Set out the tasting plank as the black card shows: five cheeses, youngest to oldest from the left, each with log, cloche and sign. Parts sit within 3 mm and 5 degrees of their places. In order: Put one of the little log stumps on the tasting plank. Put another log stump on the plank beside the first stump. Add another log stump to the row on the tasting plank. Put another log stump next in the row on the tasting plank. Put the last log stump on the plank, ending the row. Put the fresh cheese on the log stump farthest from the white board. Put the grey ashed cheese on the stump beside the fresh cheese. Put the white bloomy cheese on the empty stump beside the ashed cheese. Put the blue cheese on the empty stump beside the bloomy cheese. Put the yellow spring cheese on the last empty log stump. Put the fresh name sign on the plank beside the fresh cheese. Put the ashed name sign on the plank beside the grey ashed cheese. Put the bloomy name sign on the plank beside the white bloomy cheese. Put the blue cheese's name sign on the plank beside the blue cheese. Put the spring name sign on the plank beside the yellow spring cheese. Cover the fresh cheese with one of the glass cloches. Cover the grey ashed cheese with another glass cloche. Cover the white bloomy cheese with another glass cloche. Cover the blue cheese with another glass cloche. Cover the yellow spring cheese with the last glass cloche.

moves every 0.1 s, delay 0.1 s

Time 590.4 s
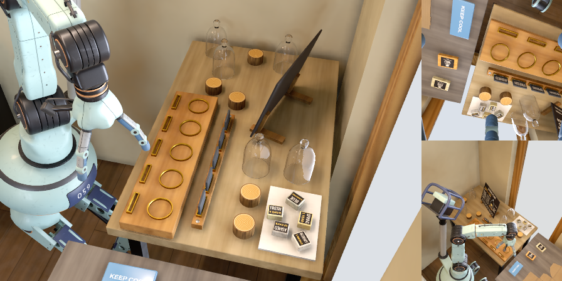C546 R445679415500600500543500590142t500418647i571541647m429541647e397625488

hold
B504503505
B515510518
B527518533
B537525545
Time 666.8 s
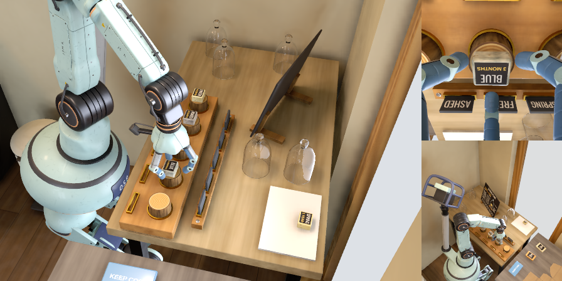C546 R476731448500600500568500573057t500464647i532519647m470517646e420624499

R517484494500502500500
R528489490500504500500
R537495487500505500500
R545501484500507500500
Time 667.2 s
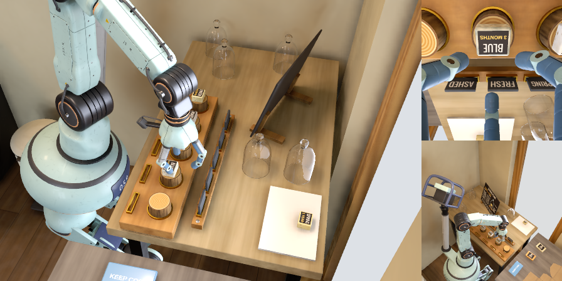C546 R485724445500600500571500570057t500464647i532518647m469518646e426625493

R550506482500510500500
R554509481500512499500
R554511481500512499500
R554511482500513499500
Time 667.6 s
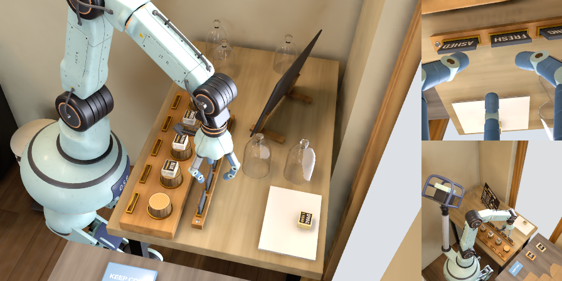C546 R507727437499600500581501559057t500464647i532518647m469518646e444630480

R554511481500514499500
R553511481500514499500
R554511481499513499500
R554511481499512499500
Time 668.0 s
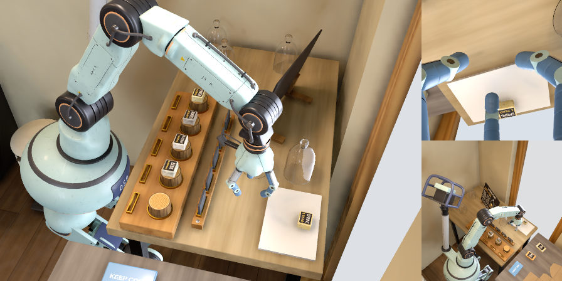C546 R528731430499600501590501543057t500464647i532518647m469518646e459639472

R553511482500511499500
R548511483500510499500
R541512485499508498500
R530513489499505498500
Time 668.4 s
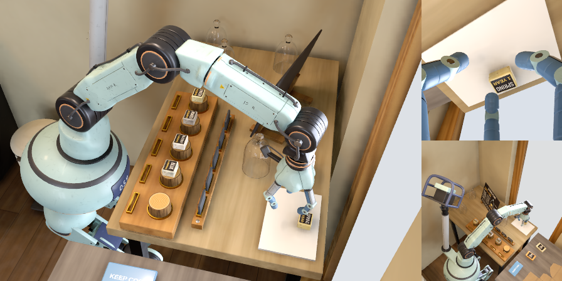C546 R551736422498600501596501527057t500464647i532518647m469518646e477656463

R519513493500503499500
R509507497
R503502499
hold
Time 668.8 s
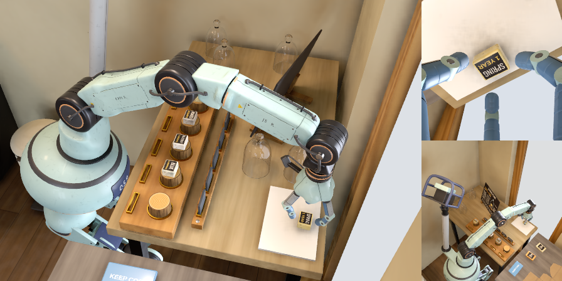C546 R560740418499600500598501521057t500464647i532518647m469518646e484668459

hold
R500506500t500502500i497498499m502498500
R501511500499499499500t500506499i492496498m507496499
R501513500t500502500i497498500m502499500
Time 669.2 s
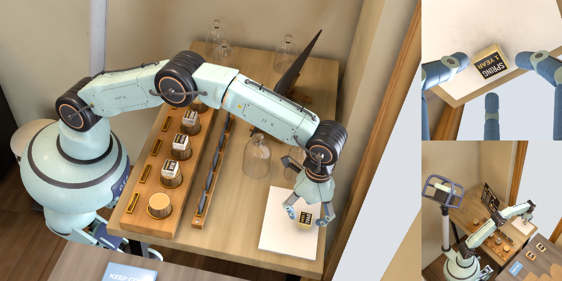C546 R560741418500600500598500521056t500464647i532518647m469518646e484668459

R500512500t500505499i494497499m506497499
R500510500t500498501i502501501m498501501
R500507500
R500504500
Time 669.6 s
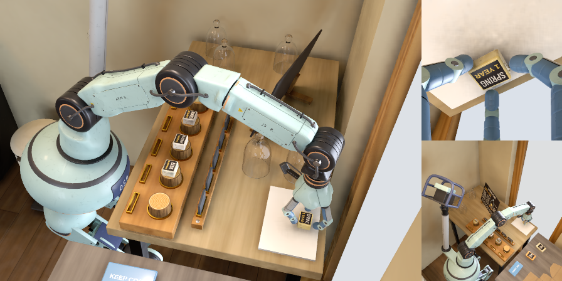C546 R561747418500600499597500522047t500468646i527516646m473516646e485668459

Rt500499500
hold
hold
Rt500513500i490494500m511494500
Rt500512500
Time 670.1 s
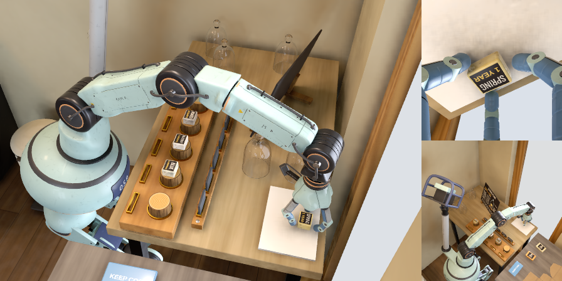C546 R561748418501600499597500522051t500466647i529517647m471517647e485668459

Rt500513500i489494500m511494500
Rt500502498i498499498m504497497
Rt500505497i494496496m508494495
hold
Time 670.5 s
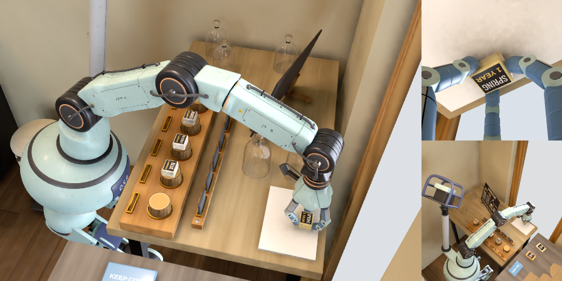C546 R561747418501600499597500522037t500474647i522513647m477514648e485668459

R499495500i494497497
R497486500m507495497
R489481501
R477480502
